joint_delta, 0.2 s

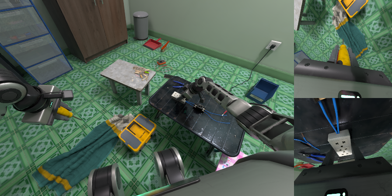R joints 30 37 -28 53 68 -56 -52, 538 -362 302, 37 30 -88, -63 78 0, 49. L joints 36 49 -36 127 54 -103 126, 404 218 529, 28 -4 -96, -92 28 -28, 27. Torso joints 21. Base. Head -15 50. Camera 114 -19 889, 62 -16 -77, -25 -97 0

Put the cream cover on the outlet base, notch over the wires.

R499500500501500501500494 L500500500500500500500473 B500500500
